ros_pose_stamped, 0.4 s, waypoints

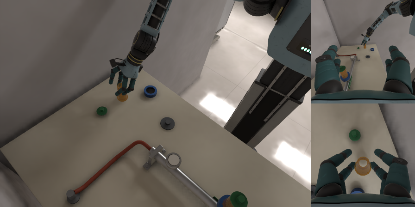R 375 -565 83, 44 -23 -87, -47 -88 0, 50, tips 19 -33 131, 19 33 131, -19 24 133, -19 -26 133. L 423 91 343, -9 -99 -7, -99 10 -10, 112, tips 19 66 131, 19 -66 131, -19 -66 131, -19 66 131. Base. Camera 797 -167 753, -53 -28 -80, -55 83 8
right_pose: {position: {x: 0.3746, y: -0.5654, z: 0.0828}, orientation: {x: 0.937, y: -0.232, z: 0.252, w: 0.062}}
right_gripper: {position: 0.0496}
right_thumb: {thumb_x: 0.0185, thumb_y: -0.0327, thumb_z: 0.1312}
right_index: {index_x: 0.0186, index_y: 0.0331, index_z: 0.1312}
right_middle: {middle_x: -0.0186, middle_y: 0.0244, middle_z: 0.1331}
right_ring: {ring_x: -0.0186, ring_y: -0.0255, ring_z: 0.1332}
left_pose: {position: {x: 0.4235, y: 0.0910, z: 0.3426}, orientation: {x: 0.466, y: -0.565, z: 0.485, w: 0.479}}
left_gripper: {position: 0.1117}
left_thumb: {thumb_x: 0.0186, thumb_y: 0.0661, thumb_z: 0.1310}
left_index: {index_x: 0.0186, index_y: -0.0661, index_z: 0.1310}
left_middle: {middle_x: -0.0186, middle_y: -0.0661, middle_z: 0.1310}
left_ring: {ring_x: -0.0186, ring_y: 0.0661, ring_z: 0.1310}
base: {forward: 0.0000, left: 0.0000, turn_left: 0.000}

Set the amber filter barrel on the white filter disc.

right_pose: {position: {x: 0.4189, y: -0.4328, z: 0.1567}, orientation: {x: 0.966, y: -0.100, z: 0.236, w: 0.026}}
right_gripper: {position: 0.0499}
right_thumb: {thumb_x: 0.0185, thumb_y: -0.0325, thumb_z: 0.1312}
right_index: {index_x: 0.0186, index_y: 0.0335, index_z: 0.1314}
right_middle: {middle_x: -0.0186, middle_y: 0.0145, middle_z: 0.1312}
right_ring: {ring_x: -0.0186, ring_y: -0.0151, ring_z: 0.1312}
left_pose: {position: {x: 0.4229, y: 0.0917, z: 0.3427}, orientation: {x: 0.466, y: -0.564, z: 0.485, w: 0.479}}
base: {forward: 0.0001, left: -0.0001, turn_left: 0.000}
